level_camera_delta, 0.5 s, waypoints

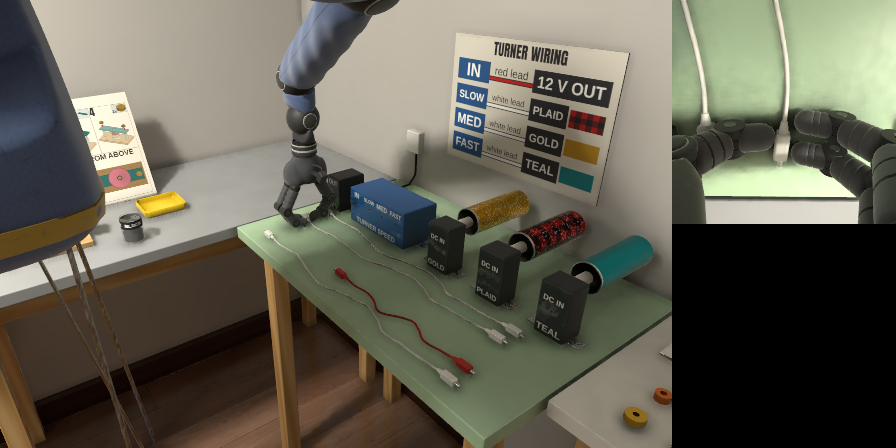R -86 585 1187, -1 100 0, -85 -1 -53, 15, tips 0 -19 158, 15 18 160, -15 18 160. Base. Camera 586, -1 45 89, 100 2 0

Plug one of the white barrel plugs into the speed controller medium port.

R500503500500500500495t500499501i500492500m500498501 B500500500
